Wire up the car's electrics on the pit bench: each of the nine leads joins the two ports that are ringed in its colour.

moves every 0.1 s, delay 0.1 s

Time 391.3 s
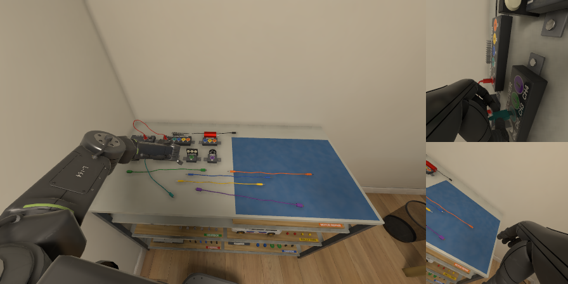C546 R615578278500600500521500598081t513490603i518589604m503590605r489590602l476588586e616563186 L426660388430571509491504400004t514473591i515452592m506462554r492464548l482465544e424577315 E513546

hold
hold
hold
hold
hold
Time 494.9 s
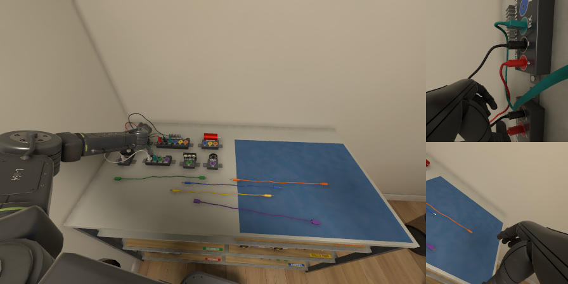C546 R616577276500600500523500597081t513490603i518589604m503590605r489590602l476588586e615563184 L407635395435568534461509408012t514478591i514444591m505463562r492467556l482467550e397565304 E513546

L503455497e488477493
L495455501
L490459504
L490465505
L492476503
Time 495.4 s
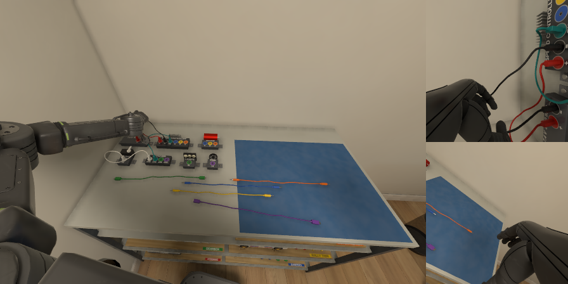C546 R616577276500600500523500597081t513490603i518589604m503590605r489590602l476588586e615563185 L406617396435568534461509408012t514478591i514444591m505463562r492467556l482467550e392557300 E513546

hold
hold
hold
hold
B501497500
B502488500
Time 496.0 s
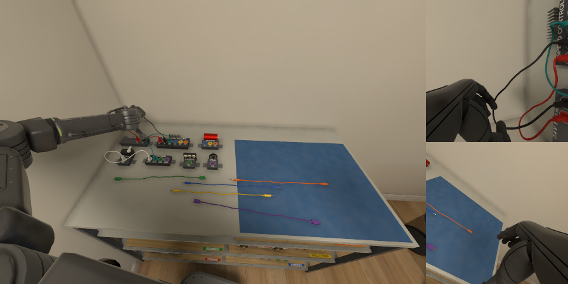C546 R616577276500600500523500597081t513490603i518589604m503590605r489590602l476588586e616563185 L405614396435568534461509408012t514478591i514444591m505463562r492467556l482467550e392556300 E513546

B504475500
B506462501
B509452501
L505497499 B510445501
B511440501
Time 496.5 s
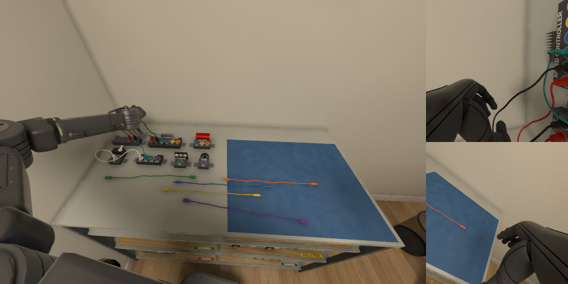C546 R616577276500600500523500597081t513490603i518589604m503590605r489590602l476588586e615563185 L406614397435568534461509408012t514478591i514444591m505463562r492467556l482467550e392556300 E513546

B511438501
B510440501
B509445501
B508452501
B507462501
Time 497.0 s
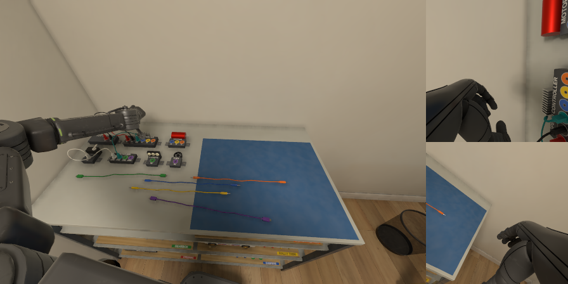C546 R615577276500600500523500597081t513490603i518589604m503590605r489590602l476588586e617563184 L405614396435568534461509408012t514478591i514444591m505463562r492467556l482467550e393556300 E513546

B505474501
B502487500
hold
hold
hold
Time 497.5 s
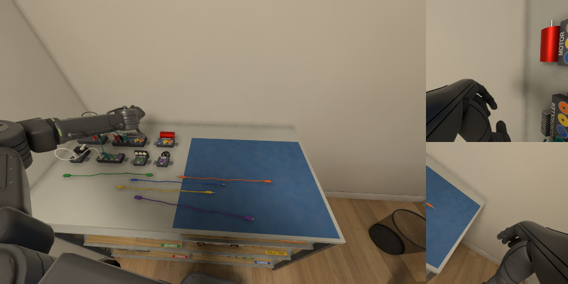C546 R615577276500600500523500597081t513490603i518589604m503590605r489590602l476588586e615563185 L405615396435568534462509408012t514478591i514444591m505463562r492467556l482467550e391556300 E513546

hold
hold
hold
hold
hold
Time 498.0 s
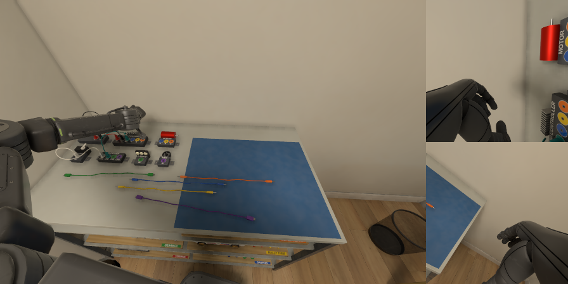C546 R615577276500600500523500597081t513490603i518589604m503590605r489590602l476588586e615563184 L405614397435568534461509408012t514478591i514444591m505463562r492467556l482467550e391556300 E513546

hold
hold
hold
hold
E512500
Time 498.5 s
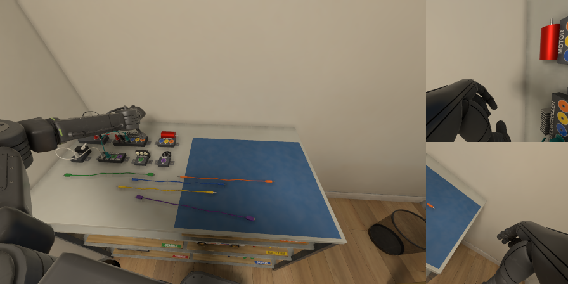C546 R616577276500600500523500597081t513490603i518589604m503590605r489590602l476588586e615563184 L405614397435568534461509408012t514478591i514444591m505463562r492467556l482467550e391556300 E513546

E538500
E567500
E584500
E578500
E553500
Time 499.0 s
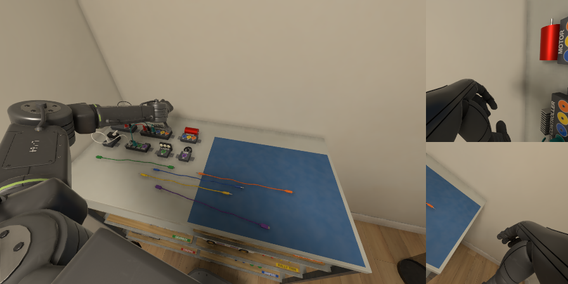C546 R624577243500600500548500588081t513490603i518589604m503590605r489590602l476588586e599563155 L452614415446568550439509422012t514478591i514444591m505463562r492467556l482467550e413556325 E529546

hold
hold
hold
hold
hold
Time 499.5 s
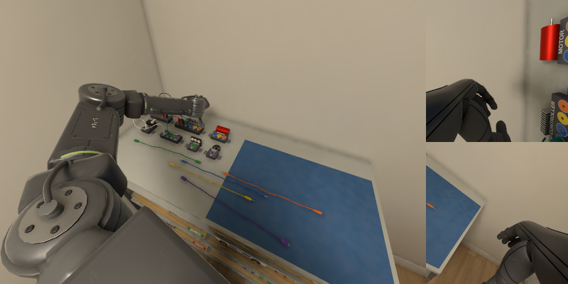C546 R624577226500600500559500581081t513490603i518589604m503590605r489590602l476588586e588563142 L478614419454568557429509431012t514478591i514444591m505463562r492467556l482467550e427556335 E537546

hold
L509500489498499498500t500504500i500497500
L519501479496499495500t499506500i499494500
L531502467493498492500
L538503460492498490500
L543504455491498489500e510498504
L545505452490498488500
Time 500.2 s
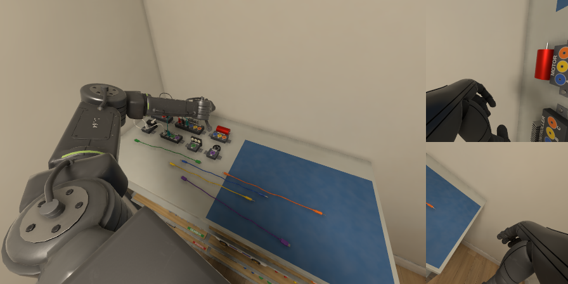C546 R624577226500600500559500581081t513490603i518589604m503590605r489590602l476588586e588563142 L489616408459576551431511428020t513483591i514438591m505463562r492467556l482467550e429556336 E537546

L545504452490497488500
L545505451490497488500
L545504452490497488500
L545505452490498488500e523505506
L545505452489498488500e525505506
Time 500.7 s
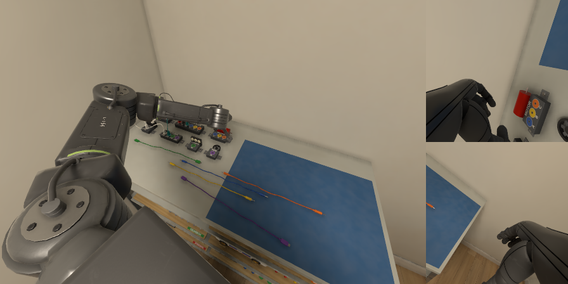C546 R624577226500600500559500581081t513490603i518589604m503590605r489590602l476588586e588563142 L509618387472588538436512424020t513483591i514438591m505463562r492467556l482467550e436557339 E537546

L546505452489498488500e528504506
L545505452490497489500e530508505
L545505452490497489500e531509504
L545506452490497488500e532510503
L545506452490498488500
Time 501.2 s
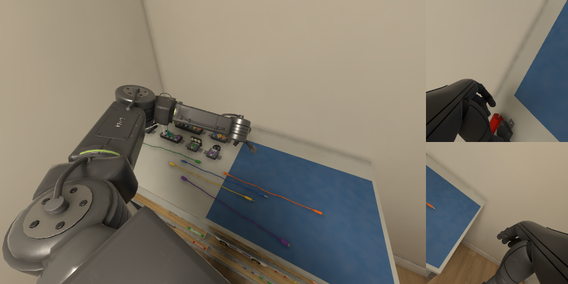C546 R624577226500600500559500581081t513490603i518589604m503590605r489590602l476588586e588563142 L529621367486596523441511420020t513483591i514438591m505463562r492467556l482467550e449561341 E537546

L544508453490498488500
L544508453490498488500
L544509453490497488500e536516496
L544509452490497488500e537517494
L544509452490497488500e537518492
